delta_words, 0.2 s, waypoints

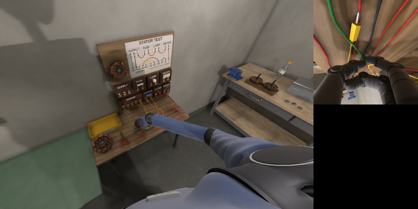R -41 894 660, 33 71 62, -67 -28 68, 0, tips 0 -10 173, 15 9 173, -15 -25 120. Base. Head -20 45. Camera 931, 0 72 70, 100 0 0

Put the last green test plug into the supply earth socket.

R up 3 tipaway 0t500519489i500480490m500500500 B500500500
